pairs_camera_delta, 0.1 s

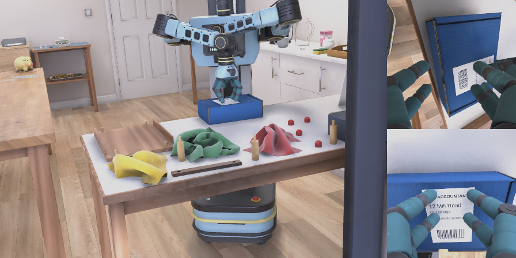R 136 -124 1804, 8 96 28, -96 14 -22, 38, tips 19 -26 132, 19 28 132, -19 25 131, -19 -25 131. L 154 -198 1922, 17 97 -15, 11 -17 -98, 56, tips 19 35 131, 19 -36 131, -19 -36 131, -19 36 131. Base. Camera 491, -7 -96 -28

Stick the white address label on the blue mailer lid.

R: position x=-5 y=-15 z=+28 rotation rx=+0.3 ry=-0.5 rz=+0.0 grip=-2 thumb thumb_x=-1 thumb_y=+1 thumb_z=-1 index index_x=+0 index_y=-2 index_z=-1 middle middle_x=+0 middle_y=+0 middle_z=+0 ring ring_x=+0 ring_y=-1 ring_z=+0 | L: position x=+64 y=-18 z=+6 rotation rx=+13.5 ry=+5.6 rz=+2.3 grip=+1 thumb thumb_x=+0 thumb_y=+0 thumb_z=+0 index index_x=+0 index_y=+0 index_z=+0 middle middle_x=+0 middle_y=+0 middle_z=+0 ring ring_x=+0 ring_y=+0 ring_z=+0 | base forward=+0 left=+0 turn_left=+0.0
